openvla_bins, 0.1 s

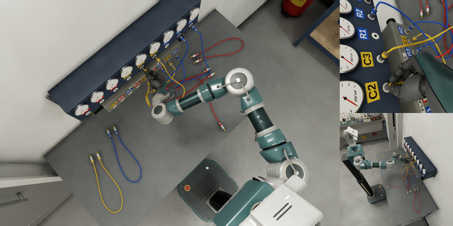R -97 -181 1061, -69 -70 18, 57 -37 74, 1, tips 15 38 124, 21 54 126, 4 52 123, -10 41 66, -21 40 59. Base. Camera 1322, 0 -22 -97

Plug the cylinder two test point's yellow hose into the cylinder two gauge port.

130 131 129 128 128 128 0 128 129 128 128 128 128 128 128 128 128 128 128 128 128 128 128 128 128
